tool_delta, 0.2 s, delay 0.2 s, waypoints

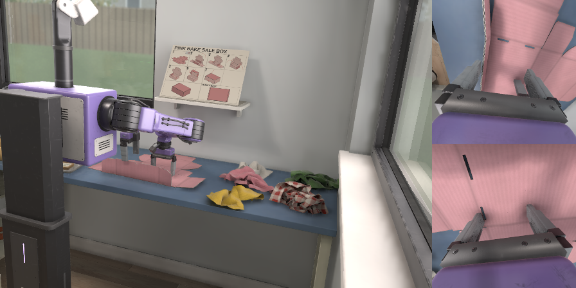R -216 614 1746, 0 100 1, -95 0 31, 93. L -371 532 1718, 3 100 7, 30 -7 95, 94. Base. Camera 629, 2 25 97, 100 -7 0

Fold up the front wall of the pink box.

R502499516500501499501 L492488479501500500500 B500500500
